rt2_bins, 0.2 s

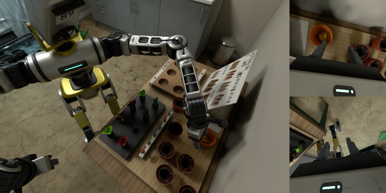R 403 -220 174, -34 2 -94, -6 -100 0, 54. L 594 371 129, 35 17 -92, 44 -90 0, 69. Base. Camera 669 50 748, -52 28 -81, 48 88 0

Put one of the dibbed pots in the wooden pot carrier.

0 128 128 128 128 128 128 131 136 96 135 121 140 128 37 128 128 128
